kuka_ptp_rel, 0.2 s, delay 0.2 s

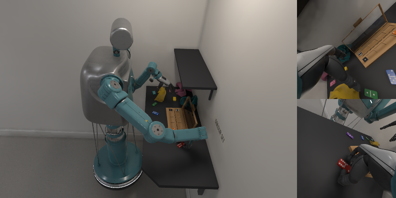R joints 61 30 -63 54 96 -90 -111, 480 -224 5, 0 0 -100, -60 80 0, 23, tips 16 21 106, 17 73 107, 6 44 74. L joints 11 2 -20 144 -9 -111 14, 379 157 148, 0 0 -100, -100 0 0, 96, tips 15 12 123, 21 -106 124, 4 -106 125. Torso joints 308. Base. Camera 262 -981 961, 0 79 -61, 100 2 3

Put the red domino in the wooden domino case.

R: PTP_REL {A1 -0.15, A2 -0.18, A3 -0.01, A4 -0.48, A5 -0.10, A6 0.14, A7 -0.40}
R: GRIP(23.0)
